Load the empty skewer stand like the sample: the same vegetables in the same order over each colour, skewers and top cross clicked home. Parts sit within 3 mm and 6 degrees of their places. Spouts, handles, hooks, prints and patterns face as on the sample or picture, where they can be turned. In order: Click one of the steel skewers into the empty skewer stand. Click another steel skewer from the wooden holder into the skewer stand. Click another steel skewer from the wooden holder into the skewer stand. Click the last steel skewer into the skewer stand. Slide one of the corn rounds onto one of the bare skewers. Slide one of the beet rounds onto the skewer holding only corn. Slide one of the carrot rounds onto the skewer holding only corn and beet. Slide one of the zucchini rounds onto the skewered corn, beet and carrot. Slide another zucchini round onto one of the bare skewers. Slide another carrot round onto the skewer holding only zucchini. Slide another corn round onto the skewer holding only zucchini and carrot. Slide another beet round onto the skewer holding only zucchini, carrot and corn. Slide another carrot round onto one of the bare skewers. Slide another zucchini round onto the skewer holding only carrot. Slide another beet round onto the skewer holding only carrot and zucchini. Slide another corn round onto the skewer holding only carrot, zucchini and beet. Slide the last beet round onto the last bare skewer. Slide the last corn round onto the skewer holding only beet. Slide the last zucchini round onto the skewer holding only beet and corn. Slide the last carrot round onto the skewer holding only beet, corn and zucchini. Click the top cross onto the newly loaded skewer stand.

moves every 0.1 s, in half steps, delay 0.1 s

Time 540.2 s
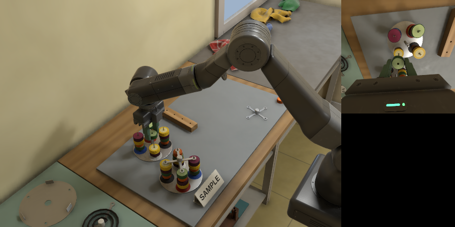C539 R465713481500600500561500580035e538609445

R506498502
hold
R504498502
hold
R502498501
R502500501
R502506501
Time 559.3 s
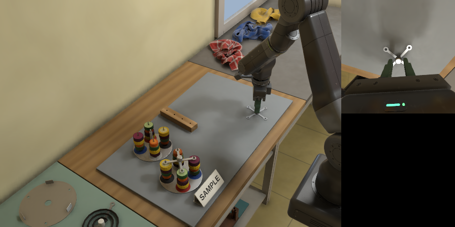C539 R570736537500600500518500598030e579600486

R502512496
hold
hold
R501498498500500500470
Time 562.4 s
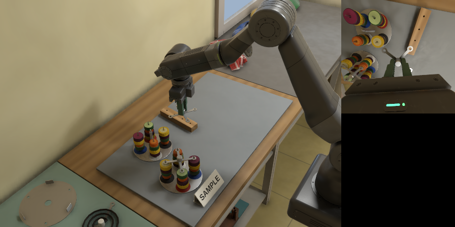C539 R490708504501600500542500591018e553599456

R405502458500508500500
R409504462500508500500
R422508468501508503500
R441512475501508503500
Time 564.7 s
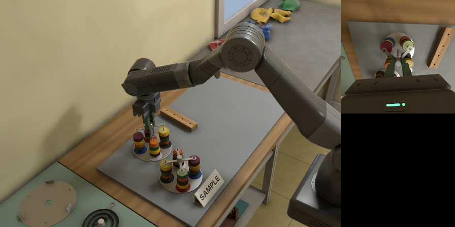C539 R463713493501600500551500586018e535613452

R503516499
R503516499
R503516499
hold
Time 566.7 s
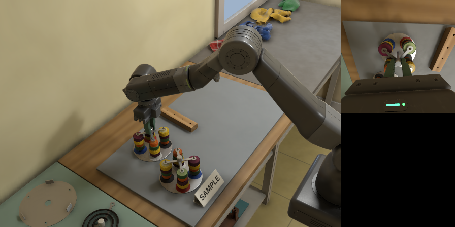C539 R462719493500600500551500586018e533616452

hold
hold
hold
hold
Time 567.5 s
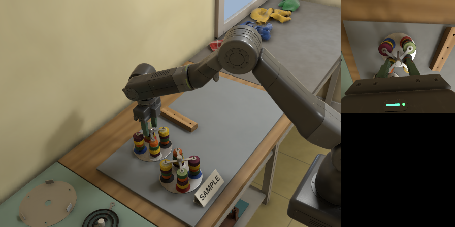C539 R462718493500600500551500586045e534615452

R521422485
R534426475
R540442471
R533462477
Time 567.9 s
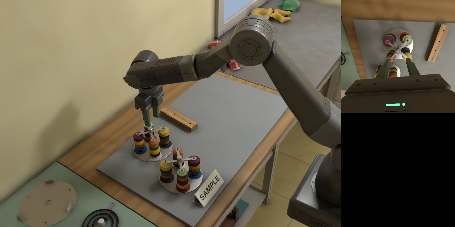C539 R467703490500600500551500586045e541606449

R521478485501500498500
R511490494
R505496498
hold
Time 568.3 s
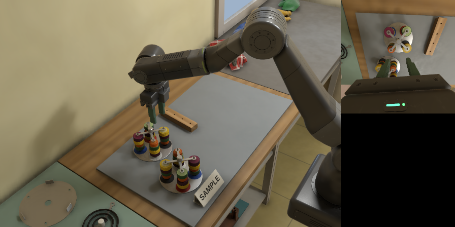C539 R471698486500600500551500586045e546601446

hold
hold
hold
hold
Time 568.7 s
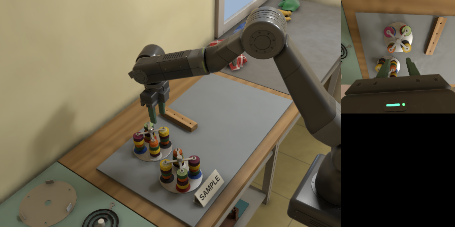C539 R471698486500600500551500586045e546601446

hold
hold
hold
hold
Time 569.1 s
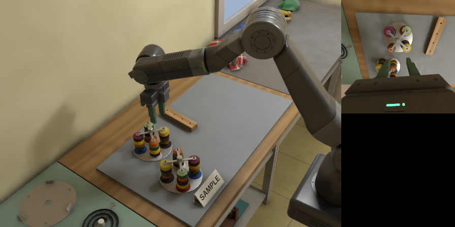C539 R471698486501600500551500586045e546601446

done
